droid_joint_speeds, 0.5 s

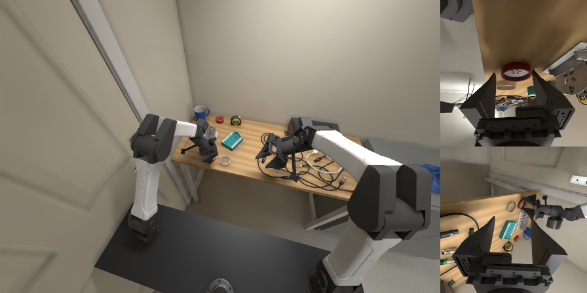R joints 15 24 90 48 47 21, 409 -76 967, 5 72 -70, -3 70 72, 75. L joints 7 38 97 31 62 -59, 489 201 799, 16 -49 -85, 94 35 -2, 75. Camera 28 19 1501, 61 15 -78, 24 -97 0

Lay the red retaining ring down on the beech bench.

[0.00, 0.00, 0.00, 0.00, 0.00, 0.00, 0.00, 0.03, -0.30, -0.16, 0.40, 0.00, 0.04, 0.00]
